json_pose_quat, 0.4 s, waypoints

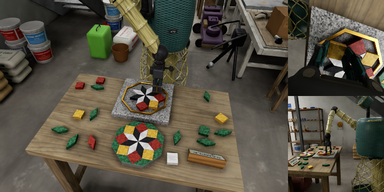R 569 -139 78, 0 -1 -100, 97 -25 0, 49. Base. Camera 1458 -282 852, -72 5 -69, 6 100 1
{"arm": {"position": [0.569, -0.139, 0.078], "rotation": [0.001, 0.792, 0.611, -0.004], "gripper": 0.049}, "base": [0.000, 0.000, 0.000]}

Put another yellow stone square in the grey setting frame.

{"arm": {"position": [0.570, -0.141, 0.070], "rotation": [0.001, 0.792, 0.610, -0.004], "gripper": 0.039}}
